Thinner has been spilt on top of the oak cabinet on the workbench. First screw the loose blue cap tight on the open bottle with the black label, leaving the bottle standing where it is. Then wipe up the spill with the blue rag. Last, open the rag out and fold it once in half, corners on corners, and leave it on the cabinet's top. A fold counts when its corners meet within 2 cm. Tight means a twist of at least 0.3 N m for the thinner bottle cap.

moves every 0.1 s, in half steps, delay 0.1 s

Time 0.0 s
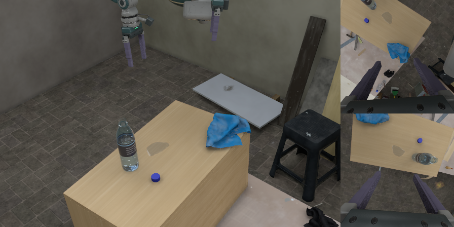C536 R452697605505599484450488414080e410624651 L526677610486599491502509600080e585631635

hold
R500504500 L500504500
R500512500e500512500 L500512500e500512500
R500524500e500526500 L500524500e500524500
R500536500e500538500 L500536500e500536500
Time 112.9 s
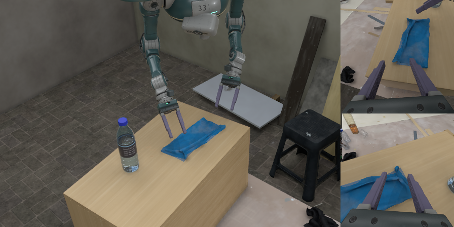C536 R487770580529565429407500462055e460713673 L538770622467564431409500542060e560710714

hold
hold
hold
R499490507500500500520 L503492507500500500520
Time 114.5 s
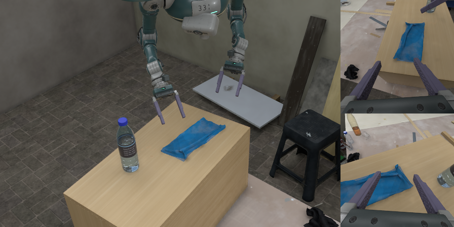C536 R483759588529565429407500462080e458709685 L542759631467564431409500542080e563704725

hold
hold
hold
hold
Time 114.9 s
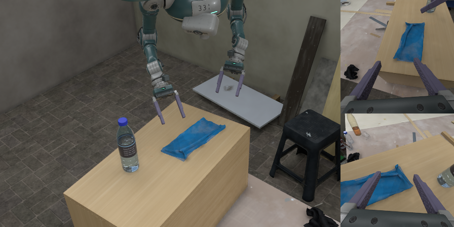C536 R483759588529565429407500462080e458709685 L542759631467564431409500542080e563704725

hold
hold
hold
hold
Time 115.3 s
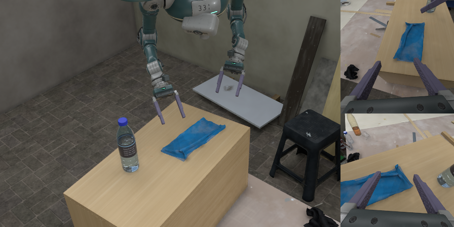C536 R483759588529565429407500462080e458709685 L542759631467564431409500542080e563704725

hold
hold
hold
hold
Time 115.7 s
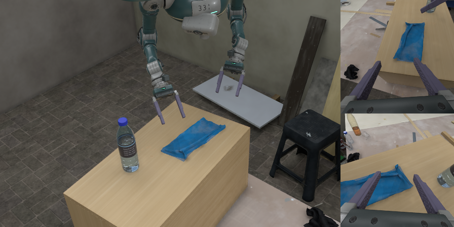C536 R483759588529565429407500462080e458709685 L542759631467564431409500542080e563704725

done
